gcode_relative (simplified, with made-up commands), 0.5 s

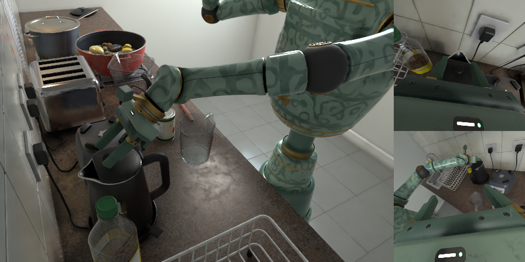R 346 -186 1442, 47 77 -43, 75 -61 -27, 110. L 737 157 1165, 77 11 -63, 14 -99 0, 55. Camera 740 645 1588, -32 -72 -61, -93 36 6

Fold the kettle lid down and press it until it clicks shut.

T1 G91 G1 X-0.5 Y0.4 Z0.1
T2 G91 G1 X-62.4 Y-8.0 Z71.0 A-0.3 B-0.2 C-0.1 S109.8
